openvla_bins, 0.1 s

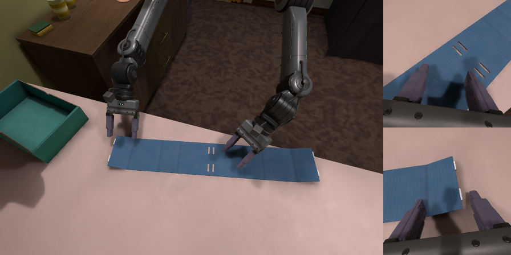R -243 23 704, -10 98 18, -99 -10 -2, 74. L 138 96 660, -57 73 38, -58 -69 44, 61. Base. Camera 641, 0 -54 -84

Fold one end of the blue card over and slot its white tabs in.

128 130 131 128 134 124 201 128 130 131 128 129 130 165 128 128 128
